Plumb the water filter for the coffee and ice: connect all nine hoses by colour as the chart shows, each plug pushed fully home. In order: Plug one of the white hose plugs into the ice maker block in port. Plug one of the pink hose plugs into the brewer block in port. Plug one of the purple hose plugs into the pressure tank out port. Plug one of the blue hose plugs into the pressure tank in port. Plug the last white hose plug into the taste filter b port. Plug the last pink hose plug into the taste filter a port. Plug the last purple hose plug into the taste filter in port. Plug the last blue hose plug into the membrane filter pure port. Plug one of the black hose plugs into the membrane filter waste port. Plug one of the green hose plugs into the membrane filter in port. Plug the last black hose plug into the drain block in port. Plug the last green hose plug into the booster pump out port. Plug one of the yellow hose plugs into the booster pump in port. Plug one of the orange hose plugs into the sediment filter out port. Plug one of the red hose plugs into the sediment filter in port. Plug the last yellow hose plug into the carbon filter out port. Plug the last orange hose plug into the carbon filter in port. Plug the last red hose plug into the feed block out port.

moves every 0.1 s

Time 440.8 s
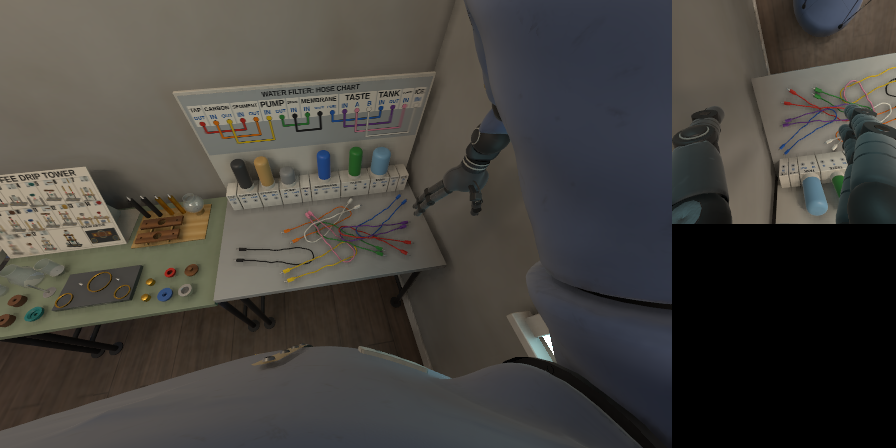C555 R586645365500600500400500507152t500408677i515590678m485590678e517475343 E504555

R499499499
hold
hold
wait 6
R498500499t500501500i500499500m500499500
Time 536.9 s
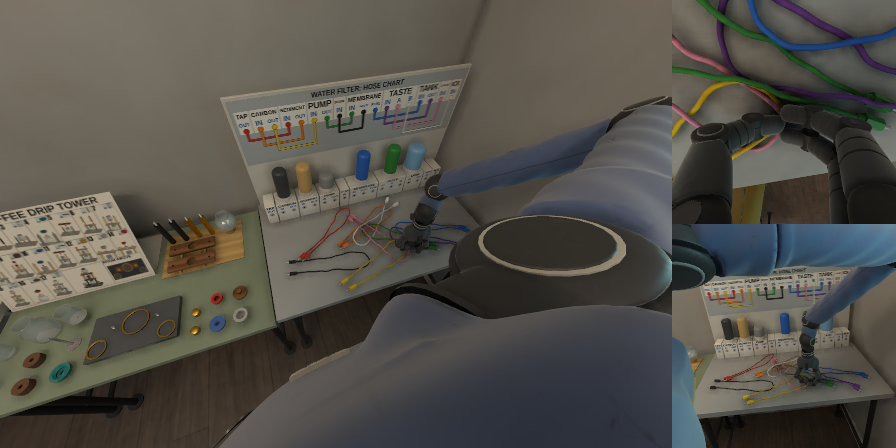C552 R579723387500600500600500502000t500489660i515505660m485506661e651560353 E466552

R499483498
R499479498
R499480499
R500487499
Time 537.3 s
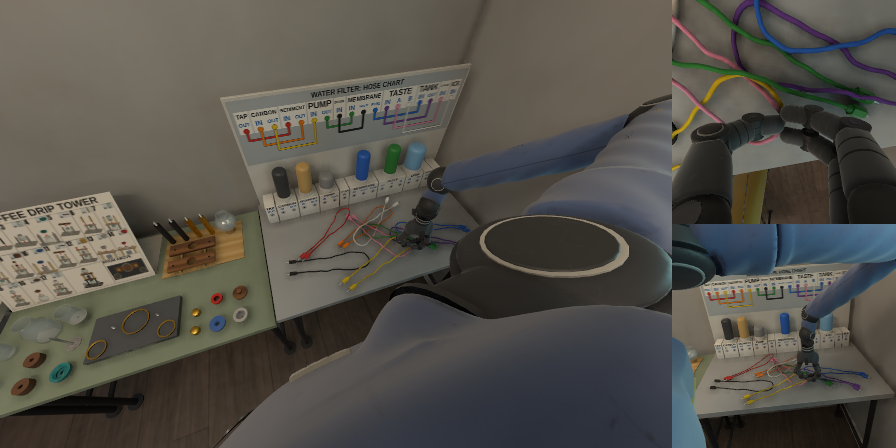C552 R578715387500600500600500501000t500489660i515505660m485506661e653557350 E466552

hold
hold
R499499499
hold
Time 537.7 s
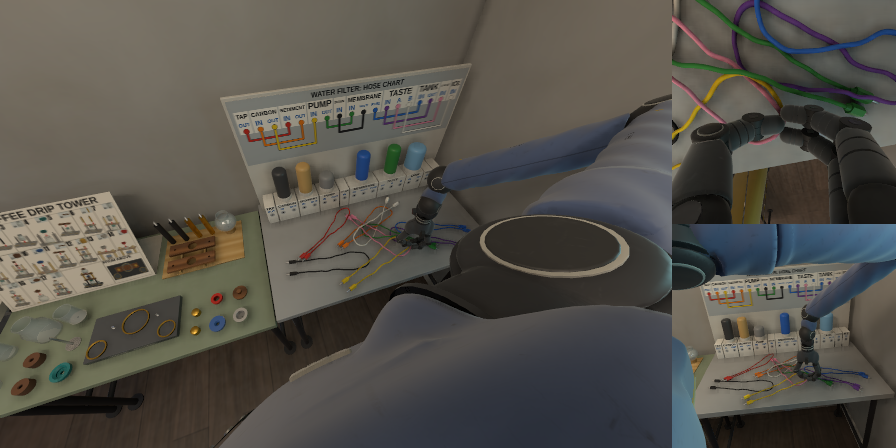C552 R579715387500600500600500501000t500489660i515505660m485506661e654557350 E466552

hold
R501487495
R502475491501500500500
R503468488
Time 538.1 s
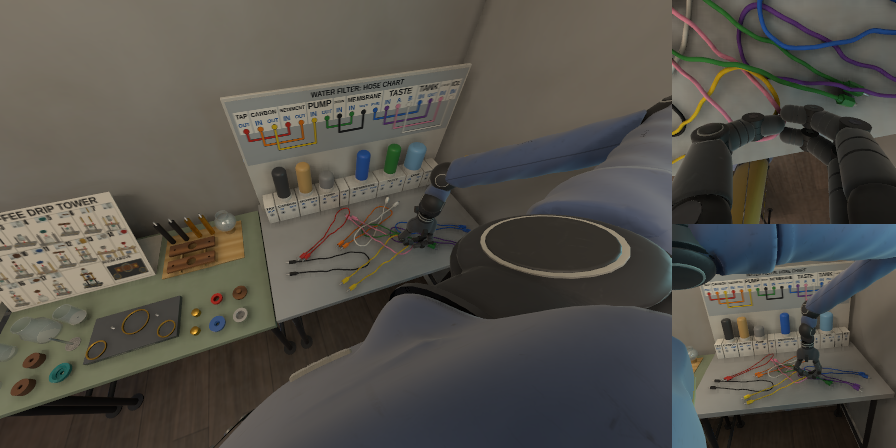C552 R579708384500600500600500502000t500489660i515505661m485506661e656554347 E466552

R504464487
R504463487
R503465489e513489481
R503470491i500488492e511493482
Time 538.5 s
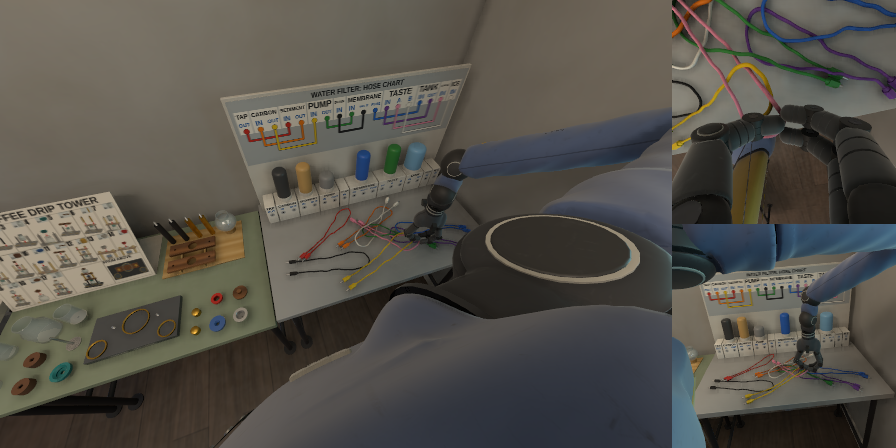C552 R581694380500600501600500502000t500489660i515505661m485505661e662547338 E466552

R503478493
R502488496
hold
hold
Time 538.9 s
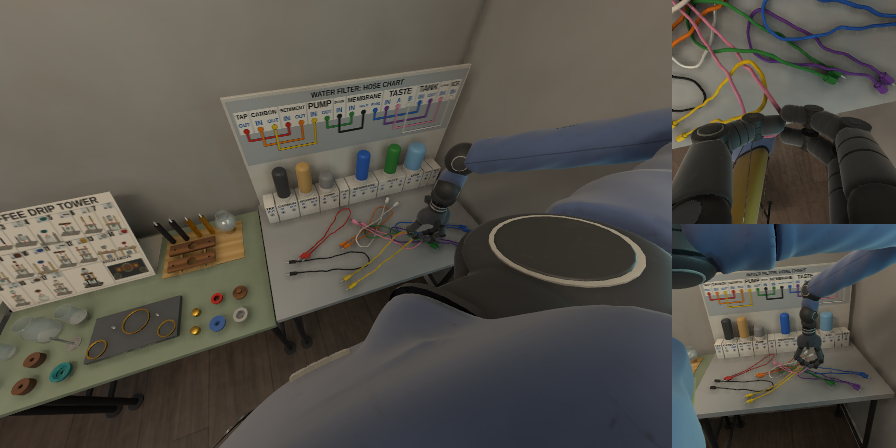C552 R582688379500600500600500502000t500489660i515505661m485505661e664546334 E466552

hold
hold
hold
R501485496502500502500
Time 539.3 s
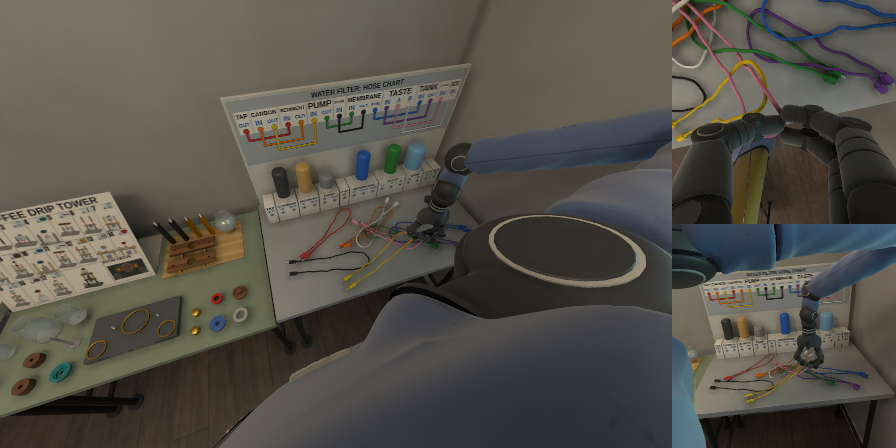C552 R582688379499600501600501502000t500489660i515505661m485505661e664546334 E466552

R502472494503500505500
R503464492505500508500
R504461492506500509500
R504459493506500510500e520481444
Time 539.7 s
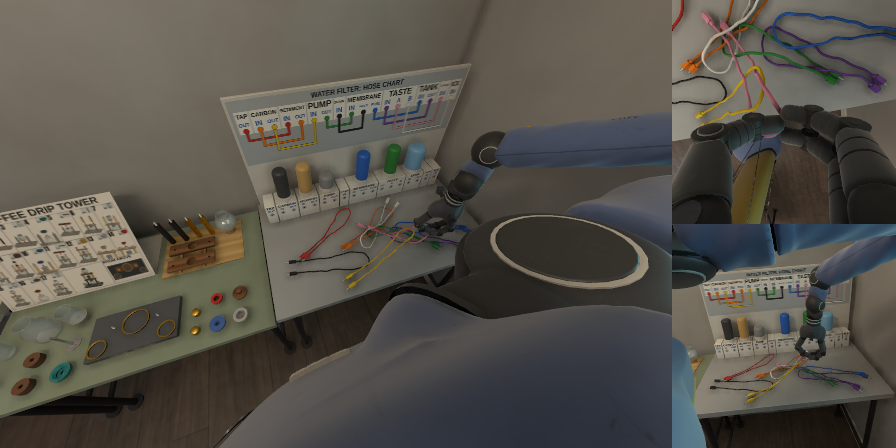C552 R583672377488599508599512502000t500489660i515505661m485505661e672537317 E466552

R503459494506500510500
R502459496506500510500
R501460497506500511500
R499459499506500511500e511493445
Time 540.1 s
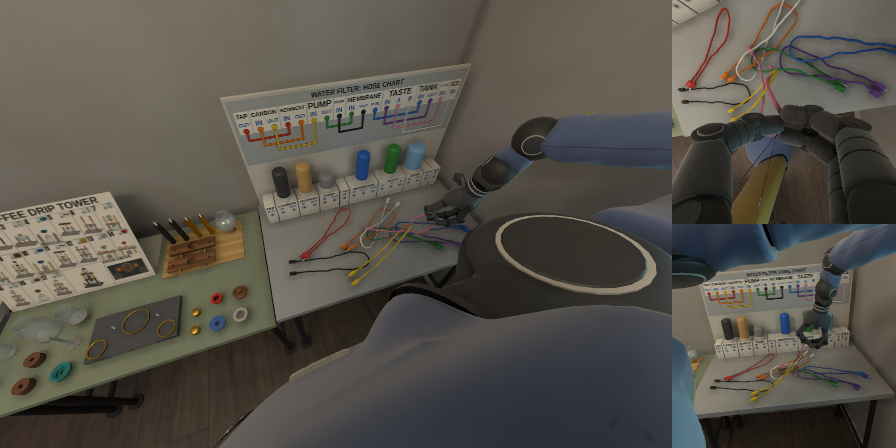C552 R583654376474595517596526504000t500489659i515505661m485505660e678530294 E466552

R498459500506500510500e508498451
R497460501506500510500e506498454
R497460502506500510500e504499457
R497460503504500507500e501498471
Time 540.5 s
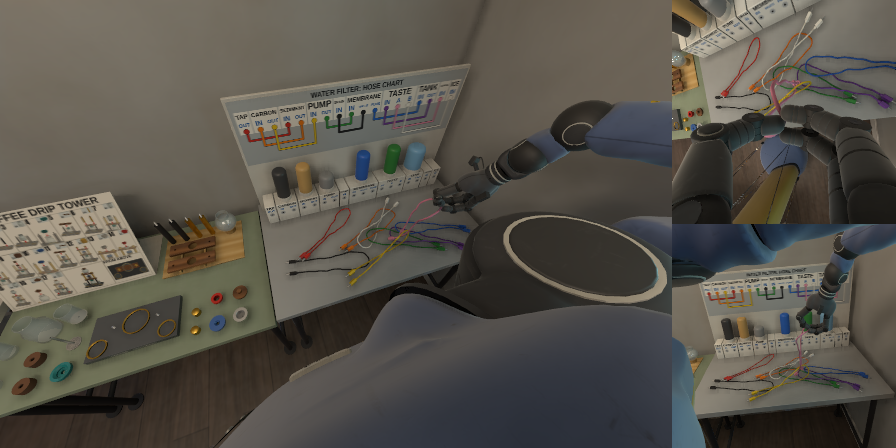C552 R582639377462589525593537506000t500489659i515505661m485505660e680529274 E466552

R496461504e499495487
R495468504e499496496
R496476503e500498497
R497486501
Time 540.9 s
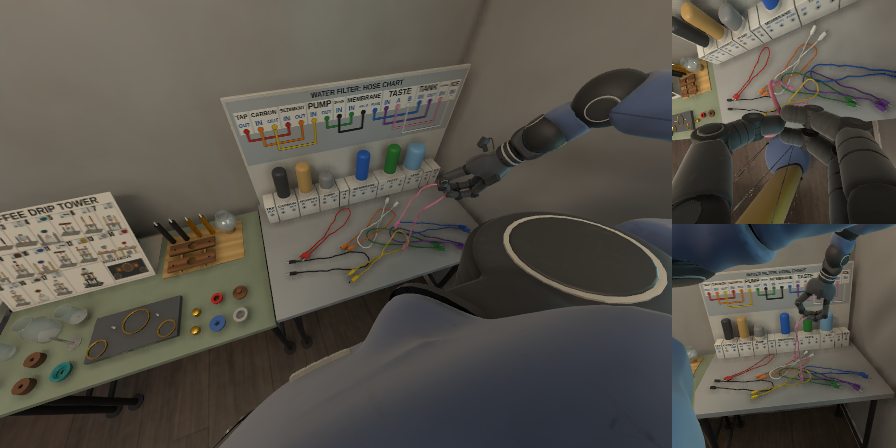C552 R581624378460588526592539507000t500489659i515505661m485505660e680526270 E466552

hold
hold
hold
hold
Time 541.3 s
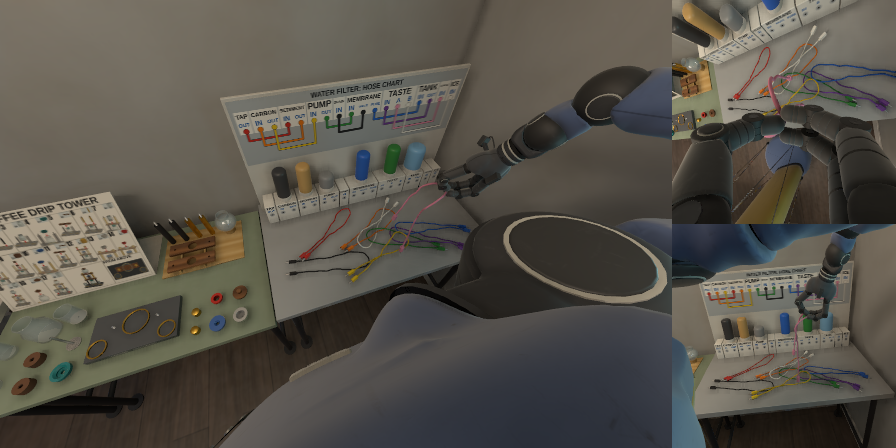C552 R581623378460588526592540507000t500489659i515505661m485505660e680526270 E466552

hold
R498499500
hold
R498499500
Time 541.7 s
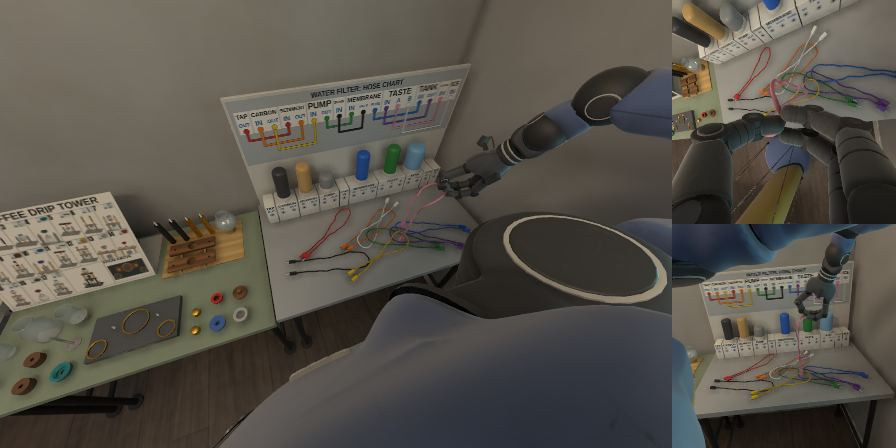C552 R581623379460588526592540507000t500489659i515505661m485505660e680526270 E466552

hold
hold
hold
hold
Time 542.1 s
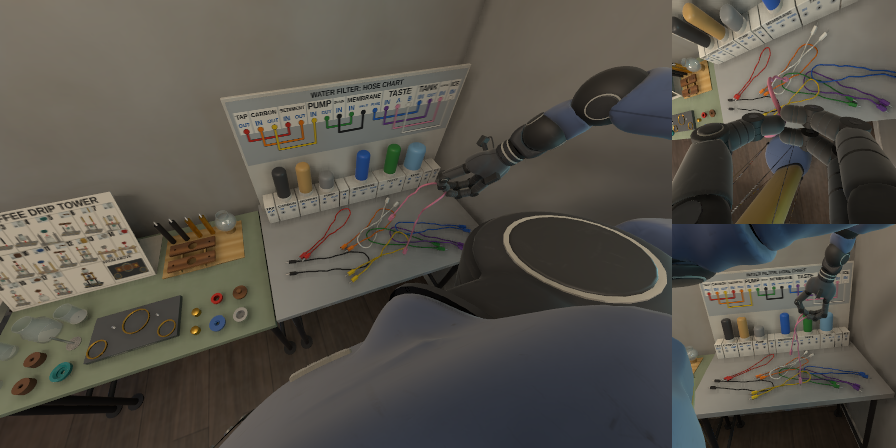C552 R581623379460588526592540507000t500489659i515505661m485505660e680526270 E466552

hold
hold
hold
hold
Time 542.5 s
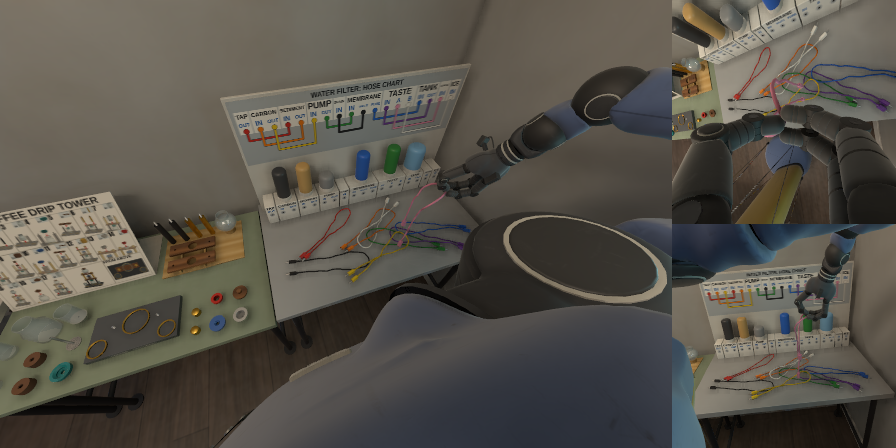C552 R581623379460588526592540507000t500489659i515505661m485505660e680526270 E466552

hold
hold
hold
hold
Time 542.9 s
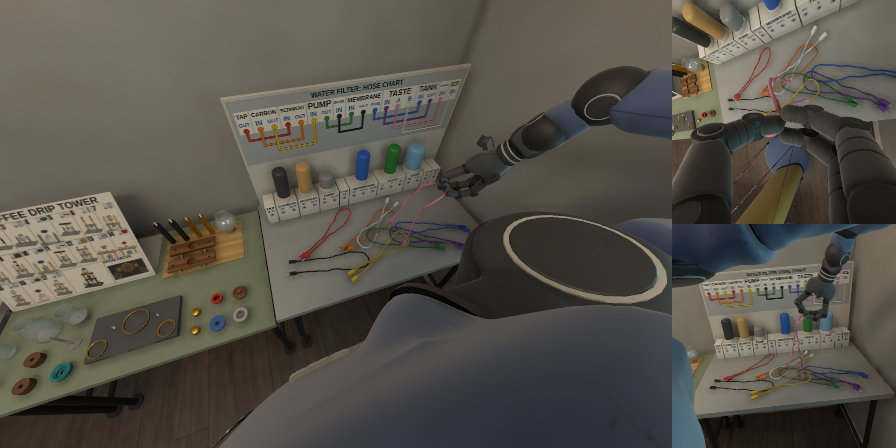C552 R581623379460588526592540507000t500489659i515505661m485505660e680526270 E466552

hold
hold
hold
hold
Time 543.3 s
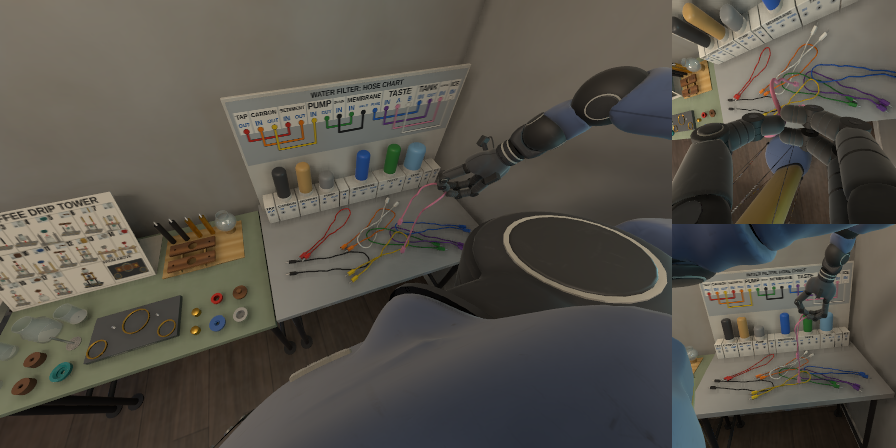C552 R581623379460588526592540507000t500489659i515505661m485505660e680526270 E466552

hold
hold
hold
hold
